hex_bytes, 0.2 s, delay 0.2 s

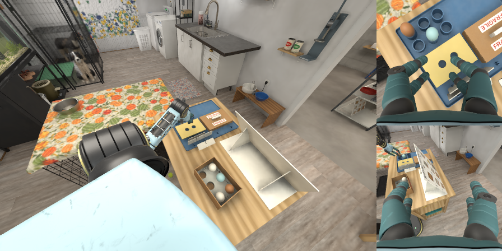R 510 315 -38, -9 49 87, 100 2 9, 112, tips 19 -66 131, 19 66 131, -19 66 131, -19 -66 131. L -24 574 554, 7 87 49, 99 -1 -13, 41, tips 18 28 131, 19 -29 131, -19 -28 131, -19 28 131. Base. Head 52 49. Camera 706, 0 75 66, 100 0 0

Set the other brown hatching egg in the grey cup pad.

8008008008008008000008008008008008008008008008008008008009926B091181479F7E6A15800800800800800800800800800800800800800800800800800
